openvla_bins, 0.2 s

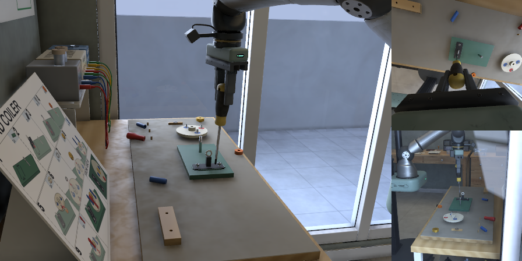R 66 -77 903, -3 94 33, -46 -31 83, 32. Base. Camera 429, 3 -95 -32

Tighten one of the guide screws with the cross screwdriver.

128 131 129 128 124 127 52 128 128 128
